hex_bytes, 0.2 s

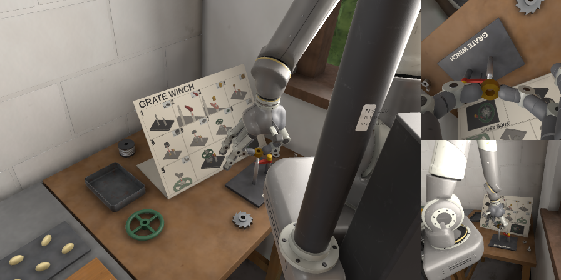R 149 593 733, -1 100 9, -98 1 -18, 20, tips 0 -24 157, 30 96 176, 0 20 159, -30 95 176. Base. Camera 726, 1 60 80, 100 -2 0

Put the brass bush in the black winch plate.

8067F7890800800800F76800800800800800800800800800800800800800800800
